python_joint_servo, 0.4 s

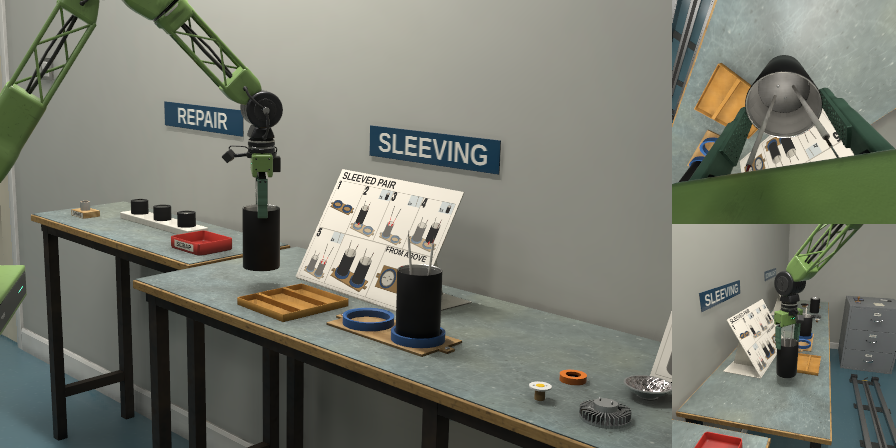R joints -9 27 109 0 43 9, 758 107 191, 0 0 -100, 1 100 0, 89. Torso joints 564. Base. Camera 624 -2126 627, 14 97 -21, 99 -14 1
arm.servo_j([-0.151, 0.476, 1.911, 0.004, 0.755, 0.158])
arm.gripper.move(0.089)
torso.move(0.564)
base.move(0.000, 0.000, 0.000)

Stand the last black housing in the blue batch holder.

arm.servo_j([-0.033, 0.526, 1.807, -0.004, 0.813, -0.044])
arm.gripper.move(0.079)
